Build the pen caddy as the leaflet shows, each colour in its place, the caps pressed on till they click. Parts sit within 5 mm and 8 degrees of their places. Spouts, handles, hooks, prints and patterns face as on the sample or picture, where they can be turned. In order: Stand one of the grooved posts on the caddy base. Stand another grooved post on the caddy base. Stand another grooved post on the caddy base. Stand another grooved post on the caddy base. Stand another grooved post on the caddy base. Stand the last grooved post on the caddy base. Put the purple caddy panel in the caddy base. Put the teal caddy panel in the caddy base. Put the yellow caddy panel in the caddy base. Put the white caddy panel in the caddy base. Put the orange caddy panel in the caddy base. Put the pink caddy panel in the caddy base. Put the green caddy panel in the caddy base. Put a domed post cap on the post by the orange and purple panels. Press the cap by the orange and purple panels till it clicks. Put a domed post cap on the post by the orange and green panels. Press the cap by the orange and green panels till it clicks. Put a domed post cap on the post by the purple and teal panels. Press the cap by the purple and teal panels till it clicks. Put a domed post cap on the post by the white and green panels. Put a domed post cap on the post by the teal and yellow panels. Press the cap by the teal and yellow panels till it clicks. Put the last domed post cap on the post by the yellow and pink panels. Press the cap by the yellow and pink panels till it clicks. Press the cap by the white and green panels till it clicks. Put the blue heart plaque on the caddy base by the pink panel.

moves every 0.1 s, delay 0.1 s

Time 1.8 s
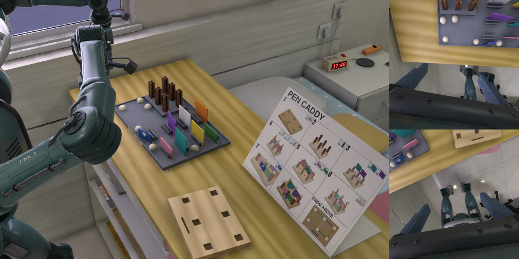C537 R444667480501600499533499406110e454623406 L428682587500600500534500406110e353626582

hold
B500500497
B501500488
B502500476
B503500464
B504500453
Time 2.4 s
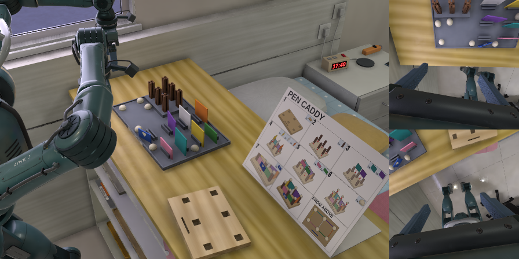C537 R445667476501600499529499404110e453623403 L435682583500600500529500404110e358626582

B505500444
B506500436
B506499430
B506499426
B507500424
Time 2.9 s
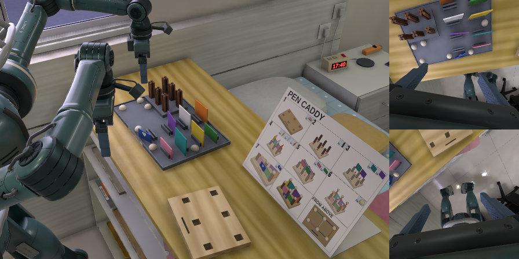C537 R450667455500600499505499400110e441623384 L466682562500600500506500400110e388626580

B507500423
B507500425
B506499428
B506499433
B505500440
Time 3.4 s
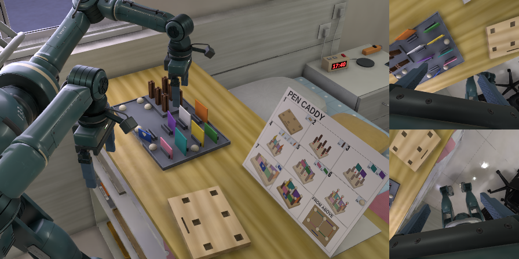C537 R450667430500600499477499403110e421623364 L495682528500600500478500402110e426626567

B504500449
B503500459
B503500470
B502500482
hold
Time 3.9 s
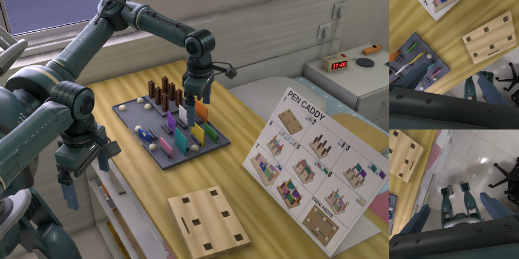C537 R446667416500600499462499408110e405623355 L506682506500600500462500407110e447626553

hold
hold
hold
hold
L494503511500502500500
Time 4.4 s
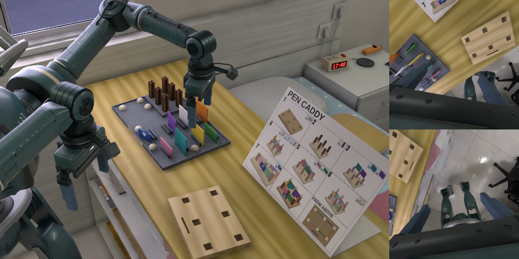C537 R446667416500600499461499408110e404623354 L506682506500600500462500407110e448626553

L488507524500505500460
L482511535500508500460
L479513541500509500460
L478514544500509500460
L480514543501509501460
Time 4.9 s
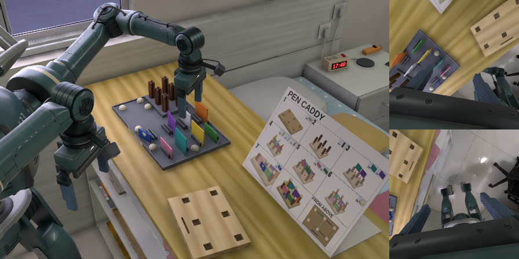C537 R446667416500600499461499408110e404623354 L499687522501600499451500413082e440637566

L486511532501507501460
L492507518501504501467
L495504512501503500500
L495504512501503500500
L495504512500502501500e496520502
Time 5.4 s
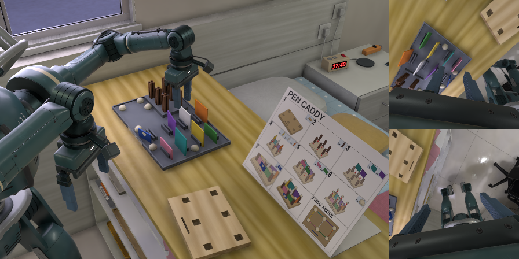C537 R446667416500600499461499408110e404623354 L493691535501600500442500418038e435663574

L495504513500502501500e493508503
L494504512501502500500e491505504
L494504513501503500500e490506504
L493506519500504500500e486508505
L492507524500504500500e483506506
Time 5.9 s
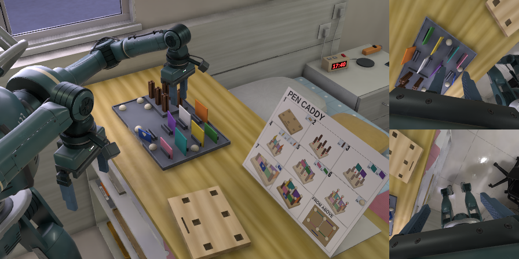C537 R446667416500600499461499408110e404623354 L490694542500600500438500421036e431670576

L491508525500505500500e481507506
L490509529500506500500e481507505
L487511538501508500500e476511505
L485514546501509500500e475513504
L486515548500510500500e475513503
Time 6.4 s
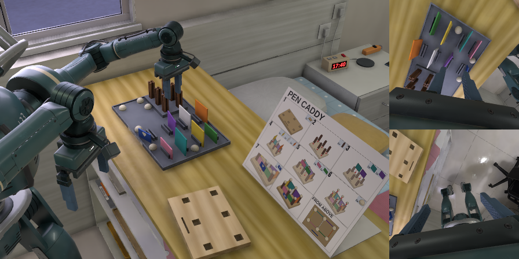C537 R446667416500600499461499408110e404623354 L485699560500600500429500429036e420675579

L487515548500510500500
L488515548501510500500
L489515548501510501500
L490516548501510501500
L492518539501508500500
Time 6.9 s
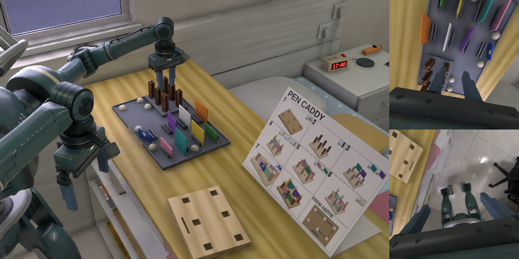C537 R446667416500600499461499408110e404623354 L479708586500600500417499444036e410681580

L496520523501505500500
L499517509
L500509502
hold
hold
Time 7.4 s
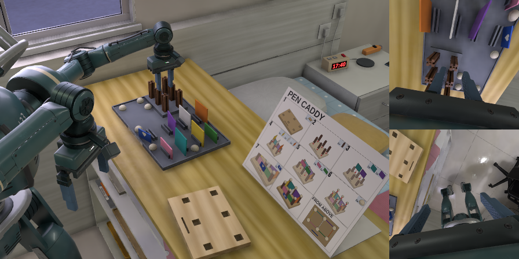C537 R446667416500600499461499408110e404623354 L477715595500600500414500449036e407683580

L501510501499500500500
L502521502498500500500
L502526501
L501526500
L500525500
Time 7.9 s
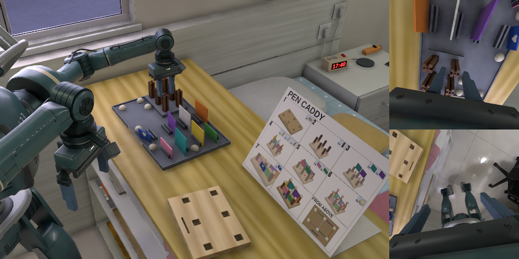C537 R446667416500600499461499408110e404623354 L478724596499600499414499449036e406684580

L499521500
L500513500
hold
hold
L500499499499500500464
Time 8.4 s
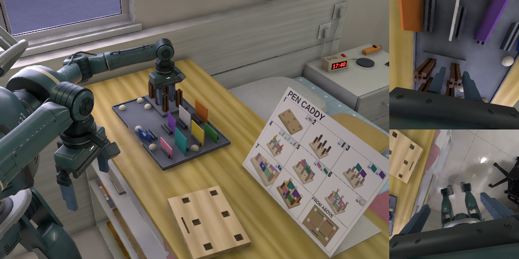C537 R446667416500600499461499408110e404623354 L478731596499600499414499449036e405686579

hold
hold
hold
hold
hold
L500498500
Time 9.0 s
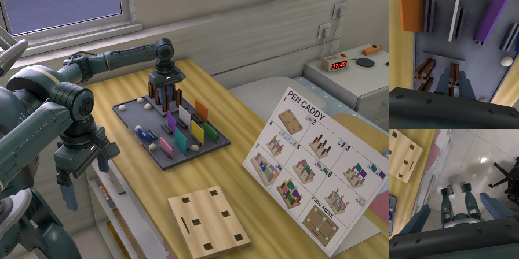C537 R446667416500600499461499408110e404623354 L478731596499600498414498449020e405686579

L500491500
L500481500
L500468500
L502459496
L507460483
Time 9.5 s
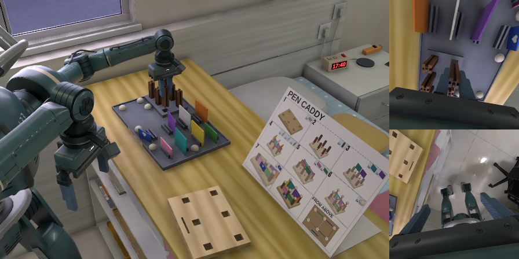C537 R446667416500600499461499408110e404623354 L478721595500600498414499449019e406685579

L512467469501501500500e512490501
L516480458501502500500e512490501
L518491452500502500500e514491500
L519496450499502500500e517492499
L519496449499502500500e519487499
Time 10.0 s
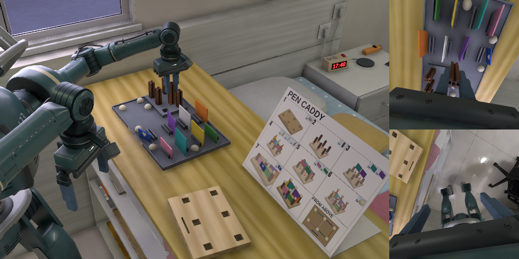C537 R446667416500600499461499408110e404623354 L485708575500600499413500451019e413680580

L519497449499502500500
L519497448499502500500
L519496448499503500500
L519496449
L519496449500502500500
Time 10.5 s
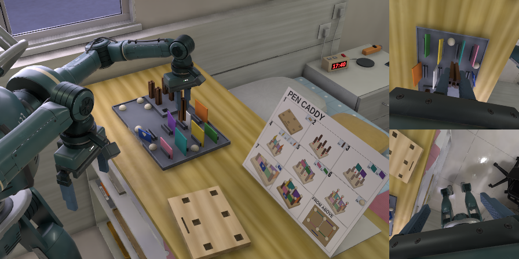C537 R446667416500600499461499408110e404623354 L494706547499600499411499455019e426671578

L518496452500502500500
L515497461
L511498473499501499500e517482489
L505499487
L502499496
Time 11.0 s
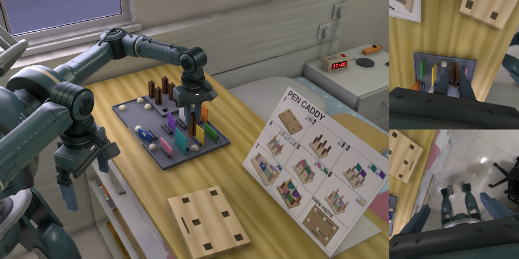C537 R446667416500600499461499408110e404623354 L502704527500600499410500457019e441659571

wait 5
L500500501
hold
hold
hold
hold
L500499501
L499499502
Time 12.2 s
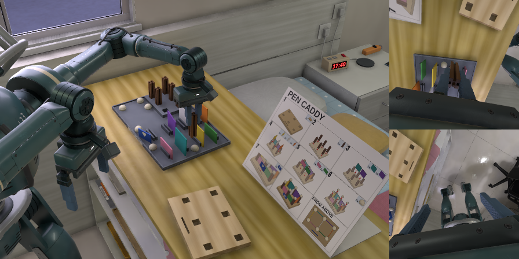C537 R446667416500600499461499408110e404623354 L502704526500600499410500457019e441658571

L499500504500499500500
L499500505500498500500
L499500506500498500500
L499500507500497500500
Re500500501 L499501508500497500500e496499502
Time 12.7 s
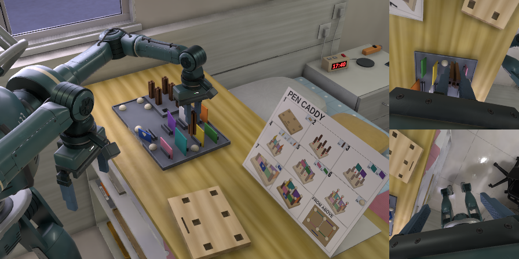C537 R446667416500600499461499408110e404623354 L501704529500600499411500455019e440659571

L498502509500497500500e495499502
L498501509500497500500
L497503509501496501500
L497504508501496500500
L498505507500496500500
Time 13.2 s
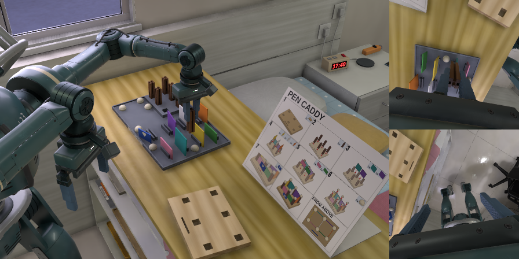C537 R446667416500600499461499408110e404623354 L500705534500600499414499449019e437660573

L498505506500497500500
L498506505500497500500
L498507502500497500500
L499508500500498500500
L500508498500498500500
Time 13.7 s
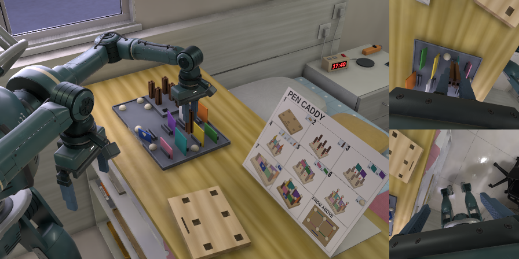C537 R446667416500600499461499408110e404623354 L499709536500600499417499444019e435664574

L500507497
L500504497e500500500
L500504496e502498499
L501506492e507530495
L503507487500501500500e510539493
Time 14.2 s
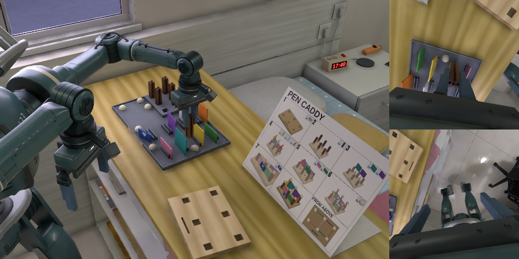C537 R446667416500600499461499408110e404623354 L499712535500600500418500442019e435664574

L507508477499503500500e518540488
L510508467500506500500e525533484
L513505460501508500500e530526481
L514504458501509499500e531519480
L514504461501508499500e529511481
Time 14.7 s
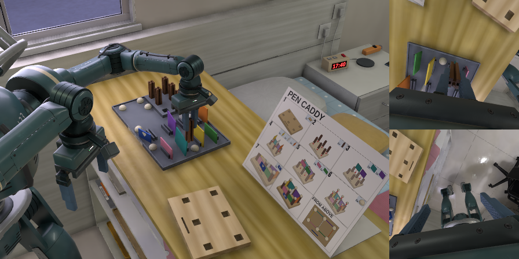C537 R446667416500600499461499408110e404623354 L500714530499600499418499443019e438674572

L512500469501507500500e523503485
L507495479500505500500e515498490
L505495484499504500500e511495493
L506495485499504500500e510497493
L506494487500504500500e510495493
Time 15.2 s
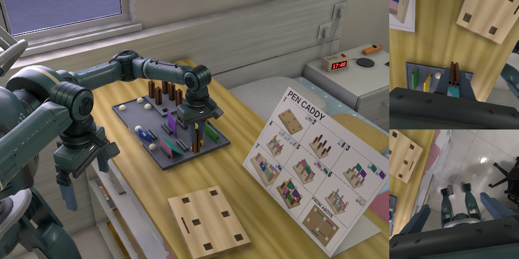C537 R446667416500600499461499408110e404623354 L505713516500600499412499453019e449676564

L505493488500503500500e510493493
L504492489500503499500e508494494
L504493490e508493494
L504494492500502500500e506495495
L503494494500502500500e506495495
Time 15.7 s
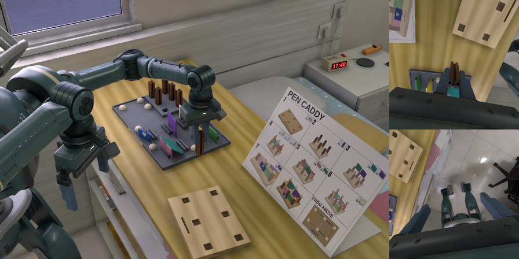C537 R446667416500600499461499408110e404623355 L507709510500600499410500457019e454673561

L502495495500502500500e504495497
L502496496e503495498
L502497497
L501498498
hold
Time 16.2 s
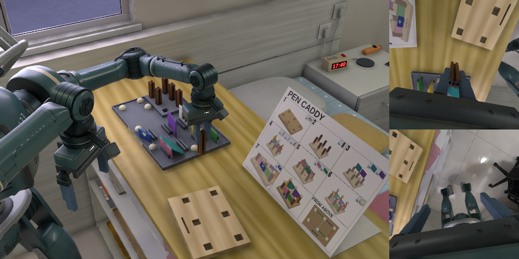C537 R446667416500600499461499408110e404623354 L508707508500600499409500460019e456670559

hold
L500500500500501500500
hold
hold
L505503487
L510506472500501500500
